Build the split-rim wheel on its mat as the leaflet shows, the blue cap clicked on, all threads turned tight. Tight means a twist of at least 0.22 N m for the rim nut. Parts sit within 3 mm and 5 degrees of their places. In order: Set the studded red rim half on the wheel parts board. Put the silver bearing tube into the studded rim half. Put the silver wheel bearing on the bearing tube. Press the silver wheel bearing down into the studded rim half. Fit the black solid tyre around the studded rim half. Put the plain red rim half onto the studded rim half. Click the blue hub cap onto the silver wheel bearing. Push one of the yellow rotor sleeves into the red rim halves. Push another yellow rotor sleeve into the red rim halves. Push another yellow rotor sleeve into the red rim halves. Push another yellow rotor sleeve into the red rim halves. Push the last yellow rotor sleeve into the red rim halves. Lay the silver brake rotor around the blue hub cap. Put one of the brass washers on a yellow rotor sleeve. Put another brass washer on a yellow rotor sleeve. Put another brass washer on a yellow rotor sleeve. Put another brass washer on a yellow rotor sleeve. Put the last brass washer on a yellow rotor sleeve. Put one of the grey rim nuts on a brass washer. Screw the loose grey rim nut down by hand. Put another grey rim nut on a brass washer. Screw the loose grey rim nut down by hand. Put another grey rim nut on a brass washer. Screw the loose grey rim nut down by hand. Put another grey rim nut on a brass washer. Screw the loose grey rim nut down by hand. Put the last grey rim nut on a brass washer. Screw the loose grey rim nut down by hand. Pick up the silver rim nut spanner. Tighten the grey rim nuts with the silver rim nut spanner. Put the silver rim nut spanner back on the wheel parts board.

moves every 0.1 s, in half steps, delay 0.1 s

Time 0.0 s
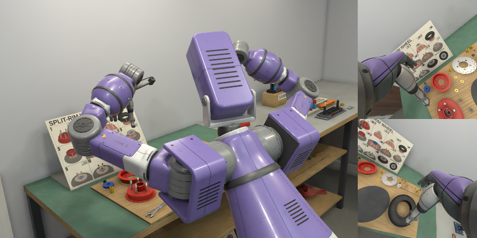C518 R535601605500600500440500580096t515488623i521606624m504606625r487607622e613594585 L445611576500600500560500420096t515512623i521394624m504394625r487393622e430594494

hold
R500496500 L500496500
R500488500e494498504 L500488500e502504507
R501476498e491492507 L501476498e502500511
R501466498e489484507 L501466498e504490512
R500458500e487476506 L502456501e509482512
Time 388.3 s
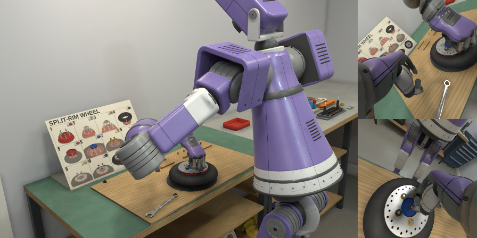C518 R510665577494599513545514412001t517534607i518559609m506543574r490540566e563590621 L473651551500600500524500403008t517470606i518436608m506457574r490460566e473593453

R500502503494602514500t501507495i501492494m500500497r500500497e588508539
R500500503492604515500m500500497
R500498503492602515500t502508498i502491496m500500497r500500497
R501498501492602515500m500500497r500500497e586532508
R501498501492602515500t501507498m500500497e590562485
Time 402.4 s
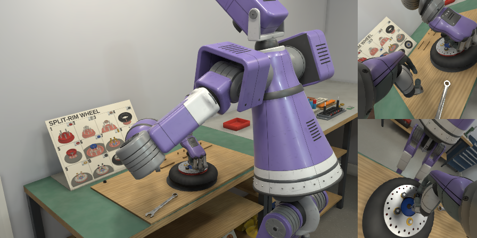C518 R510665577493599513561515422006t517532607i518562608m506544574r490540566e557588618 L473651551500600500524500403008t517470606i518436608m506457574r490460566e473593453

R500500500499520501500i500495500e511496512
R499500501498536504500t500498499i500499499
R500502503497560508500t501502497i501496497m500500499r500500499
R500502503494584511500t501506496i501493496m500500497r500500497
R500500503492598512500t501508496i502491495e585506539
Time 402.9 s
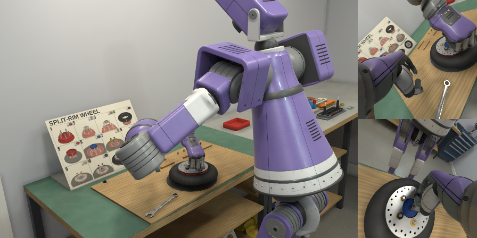C518 R510665577494599514530515406002t517534606i518560608m506544574r490540565e566590624 L473651551500600500524500403008t517470606i518436608m506457574r490460566e473593453

R501500504494604514500m500500497r500500497
R501500504494604514500i502490495m500500497r500500497
R501502501491598514500m500500497e583532510
R501502501491600514500m500500497r500500497e590560491
R501502501494602514500
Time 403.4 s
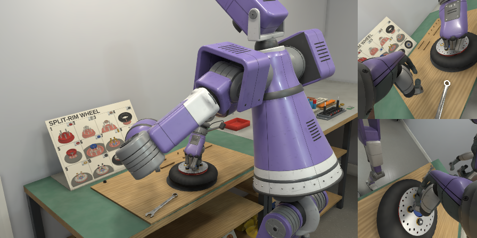C518 R510665578494599513442507419002t518535605i518559608m506544569r490540561e588596628 L473651551500600500524500403008t517470606i518436608m506457574r490460566e473593453

R501502501494602514500m500500497r500501497
R501502501494604514500
R501502501494606514500m500500497r500501498
R501502501495604515500
R500502500495604515500m500501498r500501499
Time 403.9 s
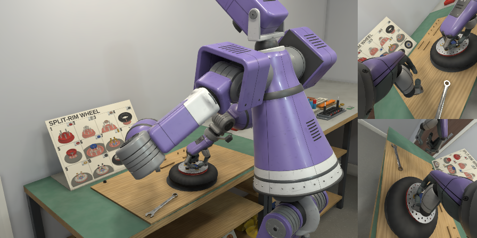C518 R511664578494599512400495498002t518534605i518559608m506544565r490542557e602618611 L473651551500600500524500403008t517470606i518436608m506457574r490460566e473593453

R501502499494606514500e489574393
R501502499495606513500
R501502499495604513500
R501502499497578508500e464534416
R499502499500538503500
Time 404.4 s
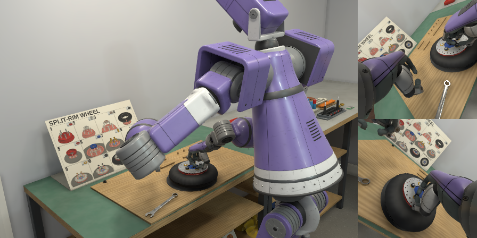C518 R511664578493599512440487579002t518534606i518558608m506545563r490542556e596633585 L473651551500600500524500403008t517470606i518436608m506457574r490460566e473593453

hold
hold
Rm500500499r500501499
R497502500500496500500t500504499i501496498
R497502500501486499500t500499500i500501500m500500501r500499500
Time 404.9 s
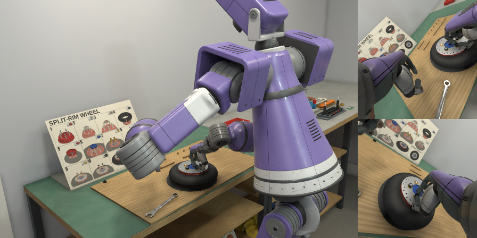C518 R511664578494599512447486584002t518534606i518558608m506545563r490543556e595633584 L473651551500600500524500403008t517470606i518436608m506457574r490460566e473593453

R497502500505450493500m500500501r500499501
R497502503505414487500t500498500i499502500e535462593
R498500504506394486500t500497500i499503500
R500500503506392486500i500502500e522428613
R499500499506392486500
